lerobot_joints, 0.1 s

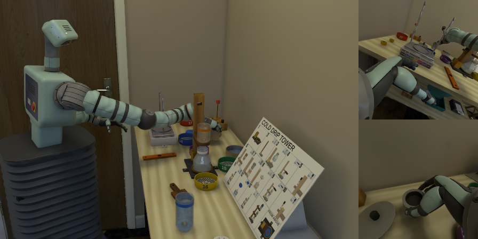R joints 63 34 -42 48 31 -57 130, 763 -303 879, 60 30 -74, 44 -90 0, 34, tips 13 6 104, 12 70 105, 6 37 54. L joints -5 16 -36 132 26 -52 88, 335 -22 876, 8 -92 -39, -99 -13 11, 81, tips 13 10 103, 18 -89 104, 3 -90 105. Torso joints 239. Base. Camera -366 -1604 1570, 53 77 -35, 82 -57 0
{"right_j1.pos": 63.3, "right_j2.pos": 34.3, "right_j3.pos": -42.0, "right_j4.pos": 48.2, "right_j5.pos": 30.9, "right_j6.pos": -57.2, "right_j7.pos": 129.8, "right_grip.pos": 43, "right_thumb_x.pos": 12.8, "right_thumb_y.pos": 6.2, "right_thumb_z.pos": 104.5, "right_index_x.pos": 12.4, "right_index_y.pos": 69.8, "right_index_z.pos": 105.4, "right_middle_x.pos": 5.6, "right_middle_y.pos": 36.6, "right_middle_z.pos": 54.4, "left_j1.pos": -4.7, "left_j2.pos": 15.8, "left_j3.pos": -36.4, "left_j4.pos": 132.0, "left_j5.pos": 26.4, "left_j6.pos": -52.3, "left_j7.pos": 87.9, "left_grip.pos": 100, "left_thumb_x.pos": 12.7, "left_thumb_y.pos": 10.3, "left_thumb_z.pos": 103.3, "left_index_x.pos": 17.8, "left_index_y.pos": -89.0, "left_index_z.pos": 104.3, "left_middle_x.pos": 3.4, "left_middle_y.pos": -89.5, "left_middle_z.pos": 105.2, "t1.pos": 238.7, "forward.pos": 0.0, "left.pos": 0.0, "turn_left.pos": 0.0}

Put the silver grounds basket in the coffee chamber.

{"right_j1.pos": 63.2, "right_j2.pos": 39.8, "right_j3.pos": -40.7, "right_j4.pos": 58.1, "right_j5.pos": 37.8, "right_j6.pos": -66.4, "right_j7.pos": 130.3, "right_grip.pos": 25, "right_thumb_x.pos": 13.9, "right_thumb_y.pos": 23.5, "right_thumb_z.pos": 103.5, "right_index_x.pos": 13.9, "right_index_y.pos": 52.8, "right_index_z.pos": 103.4, "right_middle_x.pos": 5.6, "right_middle_y.pos": 36.6, "right_middle_z.pos": 53.6, "left_j1.pos": -4.7, "left_j2.pos": 15.7, "left_j3.pos": -36.4, "left_j4.pos": 132.2, "left_j5.pos": 26.4, "left_j6.pos": -52.5, "left_j7.pos": 88.0, "left_grip.pos": 100, "left_thumb_x.pos": 12.7, "left_thumb_y.pos": 10.3, "left_thumb_z.pos": 103.3, "left_index_x.pos": 17.8, "left_index_y.pos": -89.0, "left_index_z.pos": 104.3, "left_middle_x.pos": 3.4, "left_middle_y.pos": -89.5, "left_middle_z.pos": 105.2, "t1.pos": 238.1, "forward.pos": 0.1, "left.pos": 0.0, "turn_left.pos": 0.0}
